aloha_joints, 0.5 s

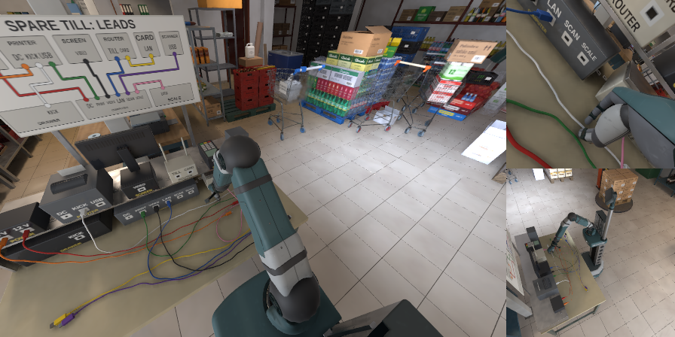R joints -2 42 108 -5 -9, 625 33 16, -4 -9 -100, 99 16 -5, 4, tips 15 33 124, 16 59 125, 6 43 74. Torso joints 657. Base. Head -28 42. Camera 13 134 766, 66 -35 -67, -47 -88 0
[-0.040, 0.731, 1.889, -0.079, -0.148, 0.04, 0.015, 0.033, 0.124, 0.016, 0.059, 0.125, 0.006, 0.043, 0.074, 0.657, 0.000, 0.000, 0.000, -0.490, 0.734]

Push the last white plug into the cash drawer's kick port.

[-0.040, 0.734, 1.888, -0.077, -0.148, 0.00, 0.015, 0.041, 0.124, 0.017, 0.052, 0.126, 0.006, 0.044, 0.074, 0.657, 0.000, 0.000, 0.000, -0.490, 0.734]
